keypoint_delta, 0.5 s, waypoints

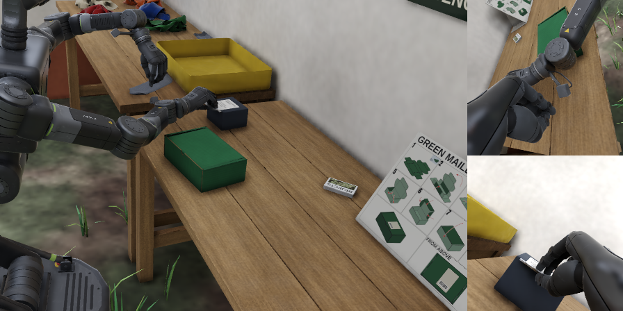R -24 768 1745, 55 61 57, 41 -79 45, 0, tips 15 39 124, 21 54 126, 4 54 126, -13 50 123, -28 50 110. L -232 689 1730, 0 100 0, -79 0 62, 0, tips 15 -50 117, 24 -55 127, 4 -47 123, -13 -51 122, -27 -53 110. Base. Camera 851, 4 49 87, 100 -9 0

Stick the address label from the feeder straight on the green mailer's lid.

R500495501502496501498503497t501511496i499491497m500495498r501497498l500500500 L500500500t495505502i499502500m499498501r500501500l500500500 B500500500
